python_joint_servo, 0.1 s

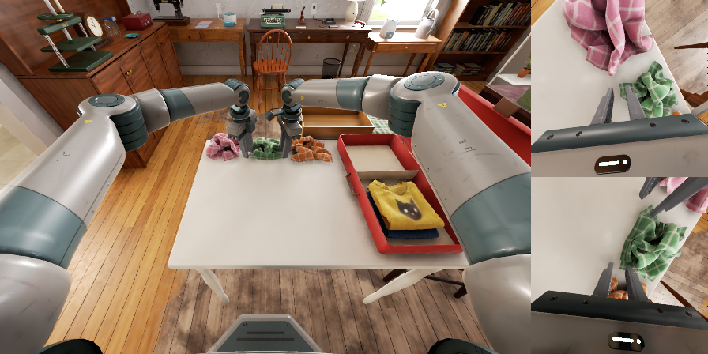R joints 93 13 -112 61 -76 68 -60, 763 -76 37, 6 6 -100, 96 28 7, 28. L joints 87 14 -98 61 92 -75 -71, 763 72 37, 5 -7 -100, 88 -47 8, 27. Torso joints 643. Base. Head 0 48. Camera 136 0 586, 67 0 -75, 0 -100 0
right.servo_j([1.628, 0.218, -1.956, 1.066, -1.334, 1.186, -1.055])
right.gripper.move(0.028)
left.servo_j([1.518, 0.247, -1.712, 1.066, 1.609, -1.317, -1.245])
left.gripper.move(0.027)
torso.move(0.643)
base.move(0.000, 0.000, 0.000)
head.move(-0.001, 0.838)

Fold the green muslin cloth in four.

right.servo_j([1.605, 0.203, -1.962, 1.030, -1.333, 1.181, -1.013])
left.servo_j([1.496, 0.234, -1.711, 1.036, 1.605, -1.305, -1.275])
